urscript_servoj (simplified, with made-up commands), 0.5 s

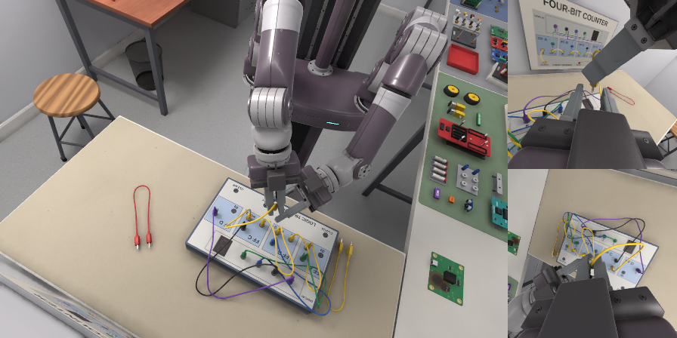R joints -7 28 -3 94 19 42 -22, 558 -81 263, 33 26 -91, 31 -94 -16, 11. L joints -17 6 61 80 138 51 -150, 543 -76 223, 64 -73 -22, -72 -68 14, 35. Torso joints 722. Base. Camera 844 -139 806, -56 -1 -83, -20 97 12
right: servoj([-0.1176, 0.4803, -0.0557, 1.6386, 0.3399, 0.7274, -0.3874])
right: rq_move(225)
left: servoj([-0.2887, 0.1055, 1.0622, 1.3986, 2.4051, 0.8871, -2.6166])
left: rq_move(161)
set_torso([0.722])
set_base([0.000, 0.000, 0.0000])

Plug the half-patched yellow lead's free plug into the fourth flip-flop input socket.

right: servoj([-0.1156, 0.4623, -0.0475, 1.6667, 0.3374, 0.6998, -0.3880])
right: rq_move(255)
left: servoj([-0.1825, -0.0416, 0.9689, 1.5959, 2.1557, 0.6970, -2.4327])
set_base([0.000, 0.000, -0.0003])
